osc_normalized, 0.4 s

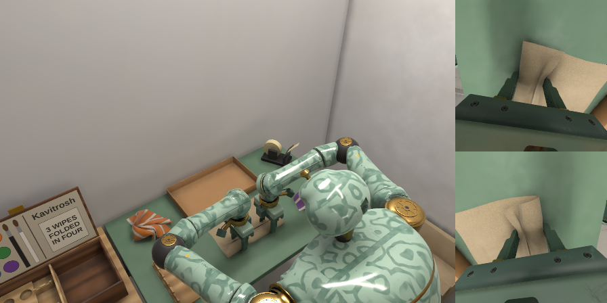R 481 -81 16, 0 1 -100, -100 0 0, 50. L 483 49 15, 0 -1 -100, 100 0 0, 51. Base. Camera -163 510 1087, 64 -43 -64, -58 -81 -4

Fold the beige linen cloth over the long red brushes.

[-0.020, -0.002, 0.002, 0.000, 0.000, 0.000, 0.23, -0.015, 0.004, -0.004, 0.000, 0.000, 0.000, 0.21, 0.000, 0.000, 0.000]
